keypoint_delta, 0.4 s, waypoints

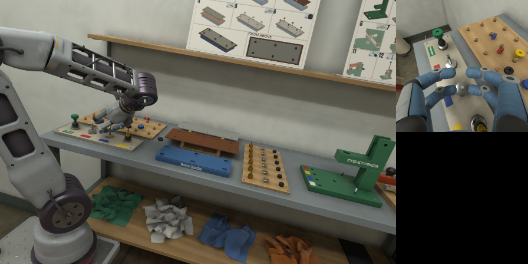R -279 339 799, -57 70 43, 60 0 80, 15, tips 18 -17 129, 18 14 128, -18 18 130, -18 -18 130. Base. Camera 379, 6 36 93, 99 -15 0

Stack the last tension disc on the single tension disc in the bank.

R500513500503500504497500496t500500500i500500500m500496498r500505498 B500500500
